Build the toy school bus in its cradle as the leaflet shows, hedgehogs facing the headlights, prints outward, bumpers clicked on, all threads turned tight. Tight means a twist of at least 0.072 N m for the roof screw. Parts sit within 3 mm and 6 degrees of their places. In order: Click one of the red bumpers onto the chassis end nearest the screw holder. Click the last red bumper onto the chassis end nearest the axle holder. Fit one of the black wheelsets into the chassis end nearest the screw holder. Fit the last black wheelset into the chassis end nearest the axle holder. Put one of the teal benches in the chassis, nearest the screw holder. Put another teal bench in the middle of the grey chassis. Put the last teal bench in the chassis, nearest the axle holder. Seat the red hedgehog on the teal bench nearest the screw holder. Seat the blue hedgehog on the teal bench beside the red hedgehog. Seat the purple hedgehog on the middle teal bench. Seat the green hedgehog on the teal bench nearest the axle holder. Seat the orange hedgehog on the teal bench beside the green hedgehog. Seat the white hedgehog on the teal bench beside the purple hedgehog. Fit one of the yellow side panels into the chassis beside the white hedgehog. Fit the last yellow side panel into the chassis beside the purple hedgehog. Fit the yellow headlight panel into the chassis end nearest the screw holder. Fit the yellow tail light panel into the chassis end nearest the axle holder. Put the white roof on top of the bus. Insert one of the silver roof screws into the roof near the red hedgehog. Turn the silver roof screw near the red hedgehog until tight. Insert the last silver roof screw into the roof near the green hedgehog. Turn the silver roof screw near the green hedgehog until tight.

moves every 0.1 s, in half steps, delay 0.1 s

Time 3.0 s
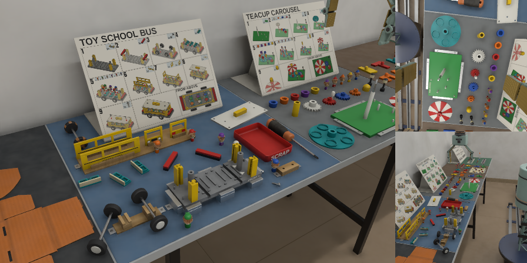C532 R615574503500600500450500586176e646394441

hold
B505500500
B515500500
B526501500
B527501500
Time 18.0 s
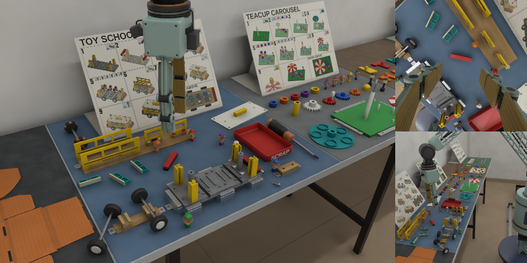C532 R486606439502600500526500597084e578462398

R486568501502506505500
R493568501
R496556500
R498538499
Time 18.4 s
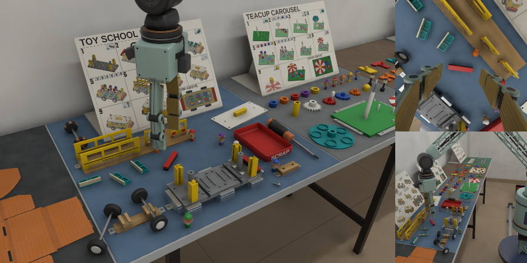C532 R482619440501600500532500595084e571469400

R501516498
hold
hold
R500500500
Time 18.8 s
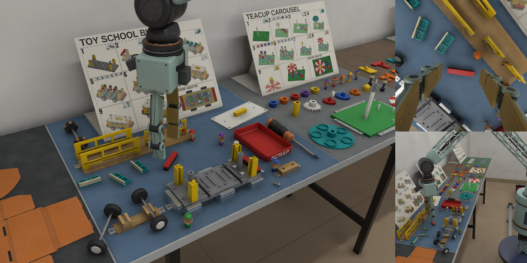C532 R482624440500600500531500595084e570471401

R500504500
R500514500500502500500
R500526500
R500542500
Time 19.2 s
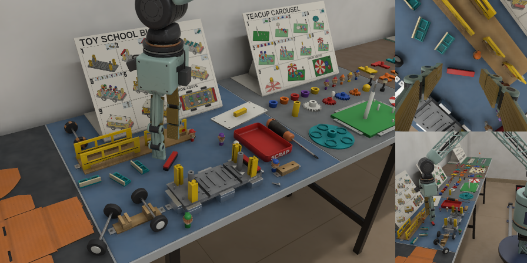C532 R482625440499600500532500595084e570471401

R500548500
R500542500
R500528500500500500500
R500514500
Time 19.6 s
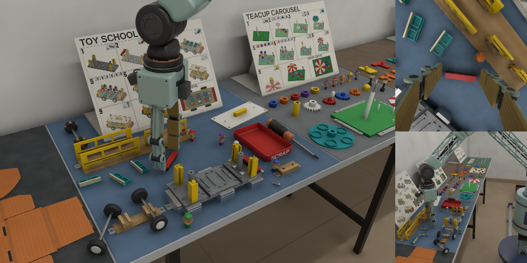C532 R482634440500600500532500595084e566475403

hold
hold
R500498500500500500479
hold
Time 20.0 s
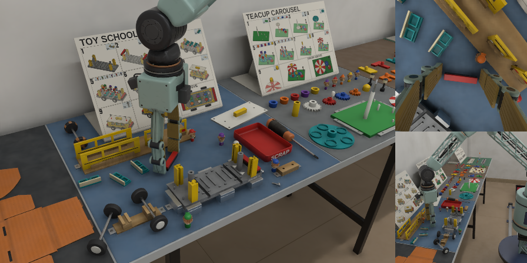C532 R482636440500600500532500595084e565476403

hold
hold
hold
hold
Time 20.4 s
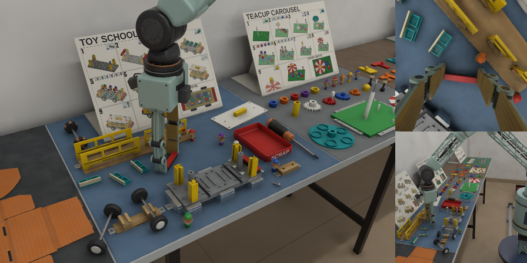C532 R482636440500600500532500595071e565476403

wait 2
R500488500
R500472500
R500444500
R501424498500498500500
R505410482498488499500
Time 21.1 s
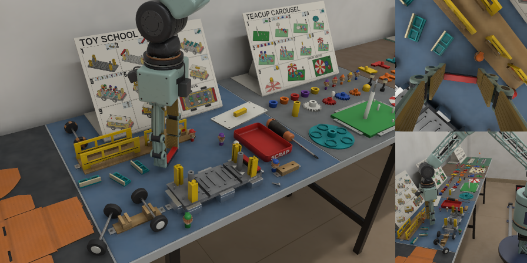C532 R482630440499600500532500595071e568473402

R507412461498476499500
R511444429501456498500
R516478402501440498500
R519500388499432497500
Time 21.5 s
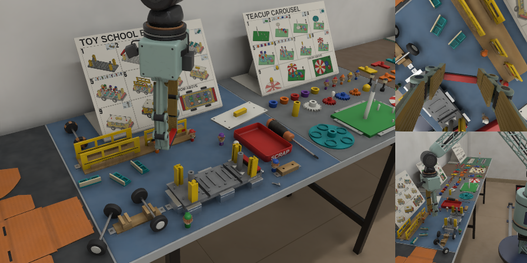C532 R484613432499600500515500599071e575463395

R520500390499434497500
R520500399497438496500
R516500411497444496500
R512500436496460498500
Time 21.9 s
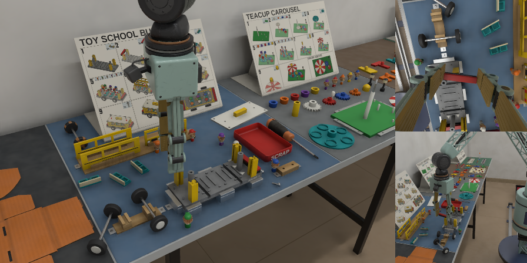C532 R488613409499600502466498594071e578457382

R507500461496476498500
R504502484
R500500496
R499500502498500499500
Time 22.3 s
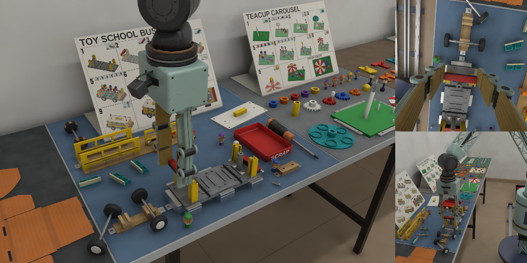C532 R490613399500600501448499585071e579455377

hold
R500502500
R500512500
R500526500
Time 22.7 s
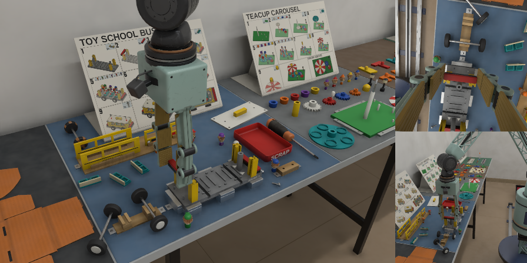C532 R489613399500600500447500585071e579455377

R500540500
R500548500
R499548502501500503500
R499542502
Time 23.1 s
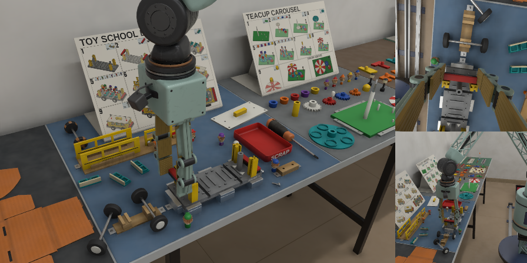C532 R489621399501600500448500585071e575458378

R500530500
R500524500
R500516500
R500512500
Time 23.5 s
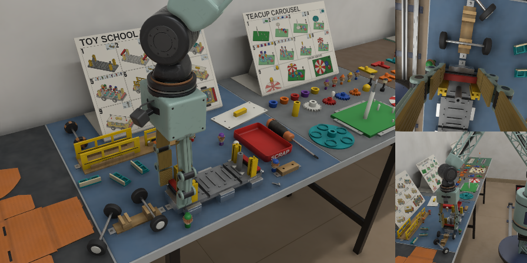C532 R489628400500600500448500585071e572461379

R500514500
R500516500
R500518500
hold
hold
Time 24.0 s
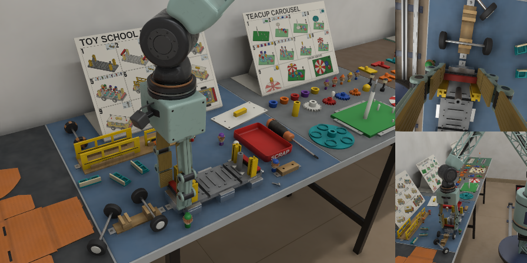C532 R489629400500600500447500585071e571462379

R500512500
R500506500
R500500500
R500496500
R500494500
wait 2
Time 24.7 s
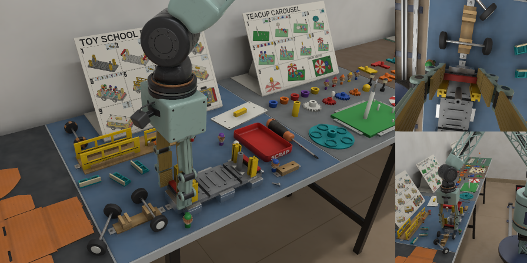C532 R489628400499600500447499585071e572461379

hold
R500502500
R500504500501500498510
R500504500501500498508
hold
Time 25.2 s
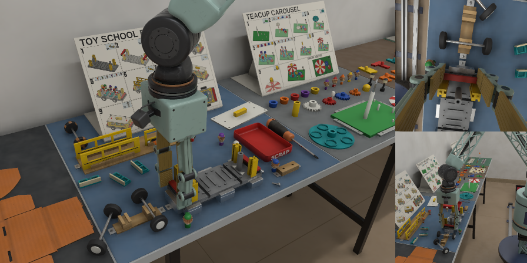C532 R489629400500600500448500585073e572462379

hold
hold
R498492499
R493484496500500500540
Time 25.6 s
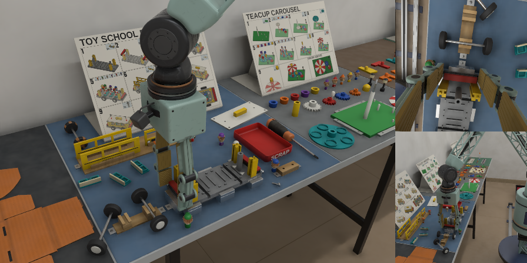C532 R489629400500600501448500585079e571462379

R476480485500500500540
R458486473500500500540
R448494465500500500540
R446498465500500500532
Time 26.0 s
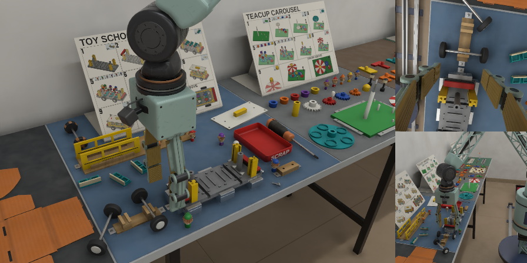C532 R483625396500600501448499585099e571462377

R460504474
R476506485
R491502495
hold
